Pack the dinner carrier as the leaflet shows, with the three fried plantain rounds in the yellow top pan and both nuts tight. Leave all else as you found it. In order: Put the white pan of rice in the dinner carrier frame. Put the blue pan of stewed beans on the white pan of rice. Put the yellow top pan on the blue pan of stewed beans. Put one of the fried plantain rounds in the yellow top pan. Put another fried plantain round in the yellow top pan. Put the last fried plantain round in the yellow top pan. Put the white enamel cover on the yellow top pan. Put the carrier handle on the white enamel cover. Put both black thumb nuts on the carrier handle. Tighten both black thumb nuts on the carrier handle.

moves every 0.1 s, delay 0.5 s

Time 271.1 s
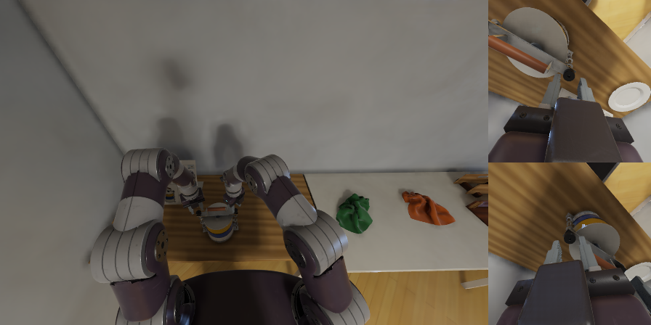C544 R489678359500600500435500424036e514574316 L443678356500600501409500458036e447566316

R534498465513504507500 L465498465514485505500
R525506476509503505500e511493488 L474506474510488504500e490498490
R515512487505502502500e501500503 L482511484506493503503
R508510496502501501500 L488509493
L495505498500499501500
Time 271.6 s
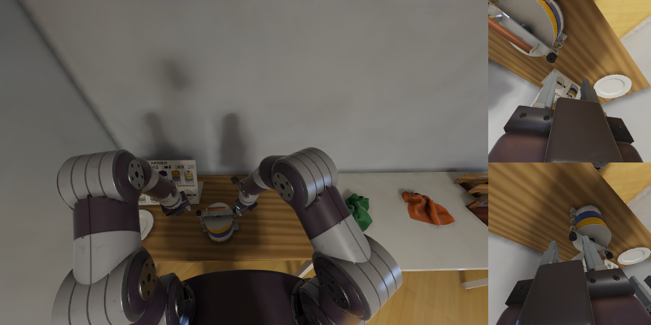C543 R501664347487596524431509428048e527554299 L430664344493596526417509445048e444551295

hold
hold
hold
hold
hold
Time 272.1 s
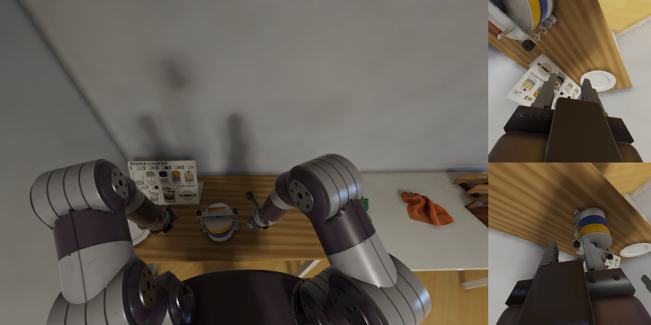C544 R510669338482591537427513432048e532552293 L420668334484591537426513435051e440551289

hold
hold
hold
hold
hold
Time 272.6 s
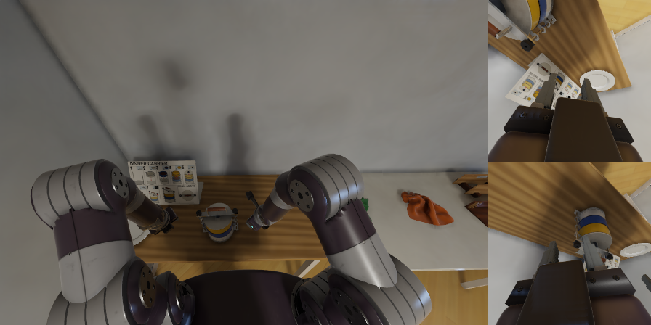C543 R510669338482591537427513432048e532552293 L419668335484591537426513434051e440552290

hold
hold
hold
hold
hold
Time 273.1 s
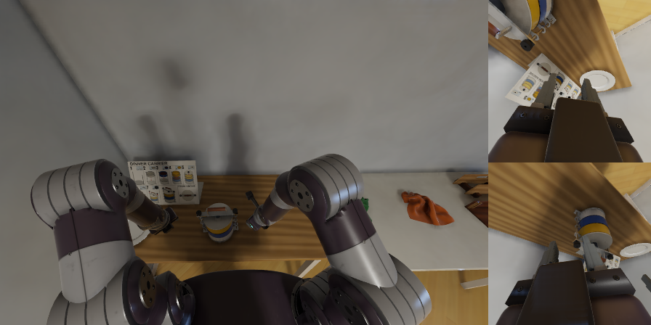C543 R510669338482591537427513432048e532552293 L419669335484592537426513434051e440552290

hold
hold
hold
